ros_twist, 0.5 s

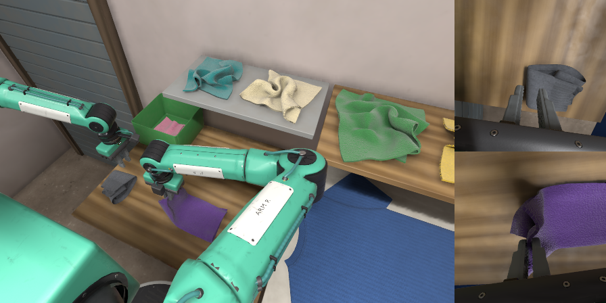R 422 28 102, 0 5 -100, 7 -100 -5, 7. L 473 249 115, 0 -1 -100, -100 0 0, 20. Base. Camera 119 -328 808, 60 27 -75, 41 -91 -1

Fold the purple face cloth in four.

right_twist: {linear: {x: 0.000, y: -0.077, z: 0.006}, angular: {x: 0.40, y: 0.02, z: -0.02}}
right_gripper: {position: 0.007}
left_twist: {linear: {x: 0.000, y: -0.001, z: 0.000}, angular: {x: 0.00, y: 0.00, z: 0.00}}
left_gripper: {position: 0.020}
cmd_vel: {linear: {x: 0.000, y: 0.000}, angular: {z: 0.000}}
